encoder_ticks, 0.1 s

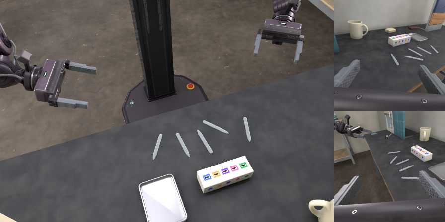R joints 22 78 -69 86 -3 59 -137, 416 -305 181, 31 91 -28, 94 -33 -3, 110. L joints -20 61 -31 95 13 27 -137, 442 265 129, 77 -58 -24, -60 -80 1, 110. Torso joints 856. Camera 955 -217 705, -59 14 -80, 30 95 -6
2302,2939,1263,3023,2011,2719,494,110,1819,2738,1694,3130,2198,2356,493,110,856

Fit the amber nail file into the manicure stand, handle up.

2298,2950,1271,3034,2012,2717,500,110,1808,2748,1703,3145,2200,2348,498,110,830
